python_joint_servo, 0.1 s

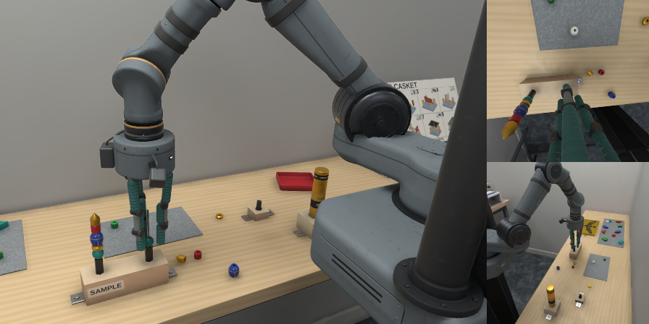R joints -11 -54 37 105 -10 43 13, 373 365 956, -1 0 -100, 63 -77 -1, 29. Torso joints 832. Camera -275 536 1393, 80 -45 -39, -47 -88 6
arm.servo_j([-0.187, -0.937, 0.653, 1.838, -0.182, 0.755, 0.232])
arm.gripper.move(0.029)
torso.move(0.832)

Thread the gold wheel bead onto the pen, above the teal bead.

arm.servo_j([-0.190, -0.933, 0.632, 1.837, -0.190, 0.781, 0.224])
